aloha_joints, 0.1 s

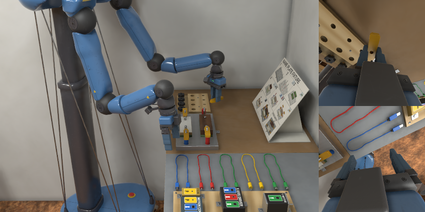R joints 16 8 112 0 -112 -14, 476 -329 138, 13 -4 -99, -4 -100 4, 94. L joints 2 22 82 -1 -104 51, 566 236 80, 0 1 -100, 80 -60 -1, 23. Torso joints 773. Base. Camera 830 -1653 964, -26 86 -44, 96 28 -3
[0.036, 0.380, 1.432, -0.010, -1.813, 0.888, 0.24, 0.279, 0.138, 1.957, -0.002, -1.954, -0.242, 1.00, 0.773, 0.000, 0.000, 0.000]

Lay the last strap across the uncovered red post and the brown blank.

[-0.051, 0.358, 1.515, -0.002, -1.883, 1.265, 0.12, 0.280, 0.138, 1.957, -0.002, -1.954, -0.242, 1.00, 0.773, 0.000, 0.000, 0.000]
